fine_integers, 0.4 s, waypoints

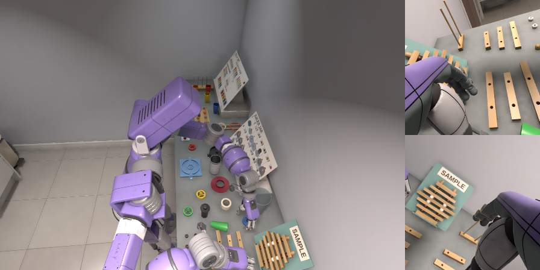R 293 -391 1192, 0 0 -100, 100 0 0, 96, tips 15 -12 123, 21 106 124, 4 106 125, -13 107 122. L 415 -157 985, -21 0 -98, -36 93 8, 57, tips 15 -11 125, 24 -83 125, 6 -83 125, -10 -40 66. Base. Camera 136 -626 2070, 9 69 -72, 99 -9 4
29262,-39100,119216,-22221,-22193,16,9600,1495,-1204,12306,2111,10565,12424,395,10633,12532,-1254,10668,12163,41500,-15705,98481,5509,-28774,-575,5729,1490,-1052,12465,2379,-8258,12513,644,-8304,12537,-1001,-4030,6574,0,0,0

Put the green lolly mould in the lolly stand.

29176,-38991,119289,-22227,-22199,15,9600,1492,-1200,12307,2112,10562,12425,393,10631,12533,-1256,10666,12164,36435,-14473,96584,-778,-28413,-805,5713,1490,-1065,12466,2381,-8239,12512,644,-8286,12534,-1003,-4030,6525,9,-11,0
